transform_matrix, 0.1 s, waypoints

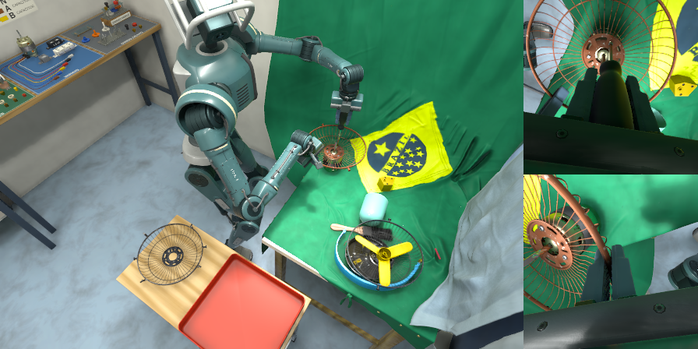R 399 -43 848, 30 33 -89, -61 -65 -45, 5. L 490 71 976, 0 0 -100, 100 -9 0, 29. Base. Camera 340 -892 1820, -12 61 -78, 99 15 -4
right matrix: 0.729 -0.614 0.301 0.399 -0.684 -0.649 0.332 -0.043 -0.009 -0.448 -0.894 0.848; gripper: 0.005
left matrix: 0.093 0.996 0.004 0.490 0.996 -0.093 -0.004 0.071 -0.004 0.004 -1.000 0.976; gripper: 0.029
base: 0.000 0.000 0.000

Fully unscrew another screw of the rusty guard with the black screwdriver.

right matrix: 0.729 -0.608 0.313 0.399 -0.684 -0.645 0.341 -0.042 -0.005 -0.463 -0.887 0.849; gripper: 0.000
left matrix: 0.091 0.996 0.003 0.490 0.996 -0.091 -0.006 0.071 -0.006 0.003 -1.000 0.976; gripper: 0.000
